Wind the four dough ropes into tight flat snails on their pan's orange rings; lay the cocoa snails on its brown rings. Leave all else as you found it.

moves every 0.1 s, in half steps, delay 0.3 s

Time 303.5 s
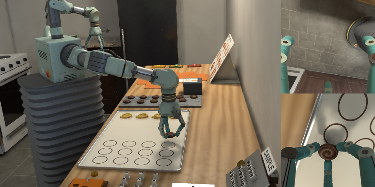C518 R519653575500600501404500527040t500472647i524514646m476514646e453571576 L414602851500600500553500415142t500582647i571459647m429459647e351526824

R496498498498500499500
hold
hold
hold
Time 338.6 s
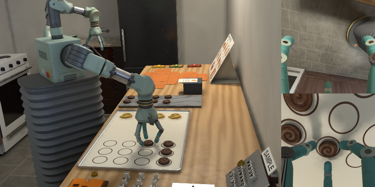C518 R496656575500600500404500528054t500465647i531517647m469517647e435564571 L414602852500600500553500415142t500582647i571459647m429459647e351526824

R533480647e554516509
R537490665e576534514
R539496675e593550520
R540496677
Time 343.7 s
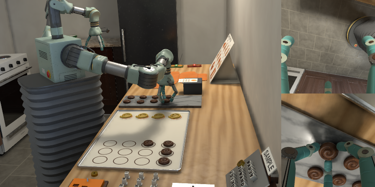C518 R525654695500600500404500528041t500472646i525514646m475514647e499604630 L414603852500600500553500415142t500582647i571459647m429459647e351526824

R466484359
R462492341
R459496333
R460496332
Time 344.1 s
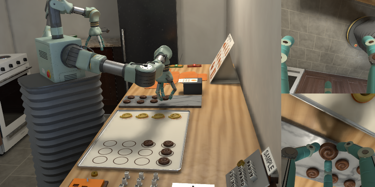C518 R522648683500600500404500528040t500472646i525514646m475514647e497599621 L414603852500600500553500415142t500582647i571459647m429459647e351526824

R460496332
R460496332
R460496332
R459496333e386400428
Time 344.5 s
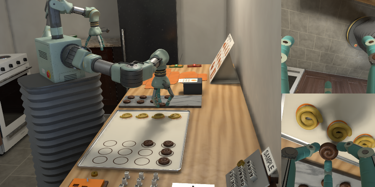C518 R516648656500600500404500528040t500473646i525515646m475514647e482592598 L414602852500600500553500415142t500582647i571459647m429459647e351526824

R459496333e386410442
R459496333
R458498331
R458498331
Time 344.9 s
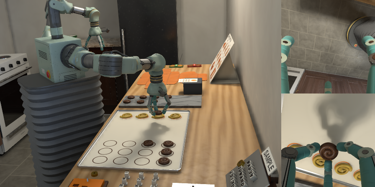C518 R509648629500600500404500528040t500473646i524514646m475514647e463575581 L414602852500600500553500415142t500582647i571459647m429459647e351526824

R458502331
R460506332e431474485
R459514333e444490487
R461522334e456504489
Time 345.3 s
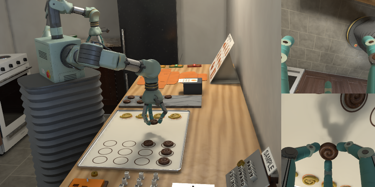C518 R503648601500600501404499528040t500473646i524514646m475514647e445563574 L414602852500600500553500415142t500582647i571459647m429459647e351526824

R463528349
R467528366
R475524404
R483516440
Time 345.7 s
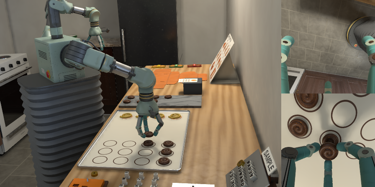C518 R497651573500600501404499528040t500473646i524514646m475514647e434560572 L414602852500600500553500415142t500582647i571459647m429459647e351526824

R491510473m503497498
R496502491
hold
hold
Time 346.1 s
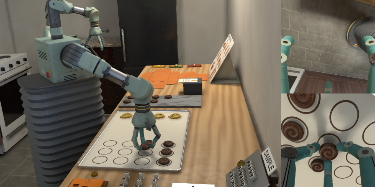C518 R493655557500600501404500528040t500473646i524514646m475514646e433562571 L414602851500600500553500415142t500582647i571459647m429459647e351526824

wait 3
R497496501
R496496503
Ri498498499m503499499
hold
hold
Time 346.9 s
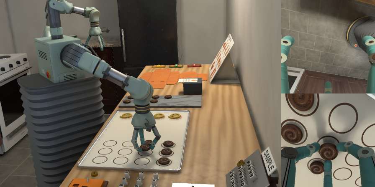C518 R493656557500600500404500528040t500473646i524514646m476514646e433563571 L414602852500600500553500415142t500582647i571459647m429459647e351526824

R498508499
R498518499
R500522500
R498518499
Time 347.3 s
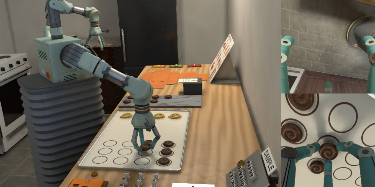C518 R493655557500600500404500528040t500473646i525514646m476514646e433563571 L414602852500600500553500415142t500582647i571459647m429459647e351526824

hold
Rt500502500i498499500m502498500
R497498501t500501500i499500500m501499500
Rt500499500i501500500m499500500
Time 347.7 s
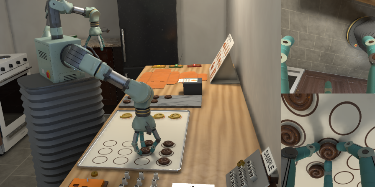C518 R493659557500600500404500528040t500473646i525514646m476514646e434564571 L414602852500600500553500415142t500582647i571459647m429459647e351526824

Rt500498500i502501500m498501500
hold
hold
R497494501t500496500i503502500m497502500
R497478501t500493500i504503500m495503500
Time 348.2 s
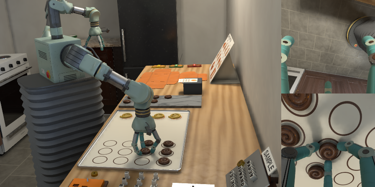C518 R493659557500600500404500528043t500471647i526515646m474515646e434564571 L414602852500600500553500415142t500582647i571459647m429459647e351526824

R498460504i504503500
R501442516
R504434536e485470503
R514444574e493472505
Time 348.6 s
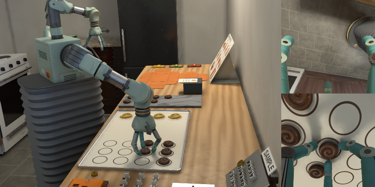C518 R493658557500600500404500528052t500466647i529517646m471517646e434564571 L414602851500600500553500415142t500582647i571459647m429459647e351526824

R522460610e506482505
R529478641e523490507
R533490660e543504508
R535496668e555512510
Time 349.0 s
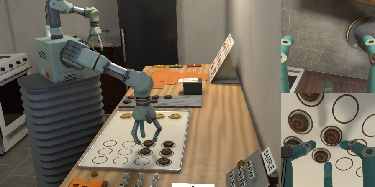C518 R494649564500600500404500528056t500464647i531518646m469518646e431559572 L414602852500600500553500415142t500582647i571459647m429459647e351526824

R535498673e570524513
R536498671e581538517
R534496672e592552522
R534496670e604568530
